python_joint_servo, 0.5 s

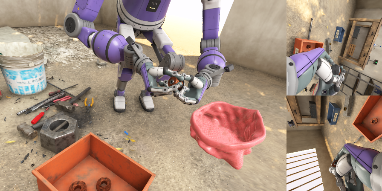R joints 36 27 -38 116 -60 -24 -149, 538 -36 468, 66 68 32, 67 -33 -66, 0, tips 19 35 123, 18 52 122, 6 46 60, -11 43 56. L joints 45 24 -30 101 103 -29 58, 522 -28 453, 12 -91 40, -66 23 72, 17, tips 15 -23 124, 16 -67 125, 7 -44 65, -10 -41 57. Torso joints 18. Camera 881 -257 652, -80 29 -52, 24 96 16
right.servo_j([0.620, 0.478, -0.666, 2.025, -1.039, -0.427, -2.593])
right.gripper.move(0.000)
right.move_thumb(0.019, 0.035, 0.123)
right.move_index(0.018, 0.052, 0.122)
right.move_middle(0.006, 0.046, 0.060)
right.move_ring(-0.011, 0.043, 0.056)
left.servo_j([0.778, 0.425, -0.517, 1.763, 1.803, -0.504, 1.013])
left.gripper.move(0.017)
left.move_thumb(0.015, -0.023, 0.124)
left.move_index(0.016, -0.067, 0.125)
left.move_middle(0.007, -0.044, 0.065)
left.move_ring(-0.010, -0.041, 0.057)
torso.move(0.018)

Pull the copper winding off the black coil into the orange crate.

right.servo_j([0.621, 0.483, -0.664, 2.029, -1.035, -0.433, -2.598])
right.move_thumb(0.019, 0.065, 0.109)
right.move_index(0.021, 0.029, 0.109)
right.move_middle(0.006, 0.045, 0.063)
left.servo_j([0.757, 0.436, -0.480, 1.749, 1.841, -0.534, 0.971])
left.gripper.move(0.002)
left.move_thumb(0.017, -0.048, 0.117)
left.move_index(0.019, -0.045, 0.118)
left.move_middle(0.007, -0.044, 0.064)
left.move_ring(-0.010, -0.042, 0.056)
